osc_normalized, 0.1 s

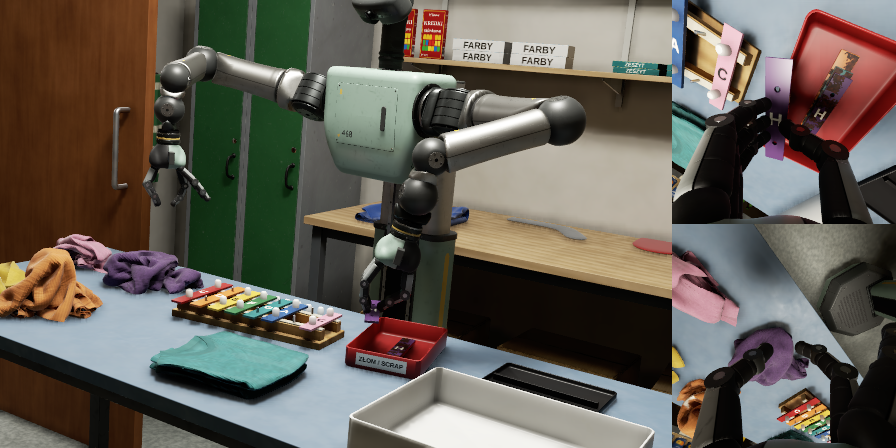R 448 -381 985, 0 0 -100, -90 43 0, 24, tips 0 -22 145, 23 102 129, 0 20 147, -23 102 129. L 468 366 902, 14 -19 -97, -61 76 -23, 9, tips 0 3 141, 23 -23 150, 0 -23 150, -23 -23 150. Base. Camera 1764 1395 1380, -73 -66 -19, -68 73 8

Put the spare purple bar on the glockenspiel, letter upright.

[0.000, 0.000, 0.000, 0.000, 0.000, 0.000, 0.61, 0.000, 0.000, 0.000, 0.000, 0.000, 0.000, 0.000, 0.000, 0.000, 0.000, 0.000, 0.000, 0.054, -0.155, 0.000, -0.001, -0.005, -0.105, 1.00, 0.000, 0.000, 0.000, 0.000, 0.000, 0.000, 0.000, 0.000, 0.000, 0.000, 0.000, 0.000, 0.000, 0.000, 0.000]
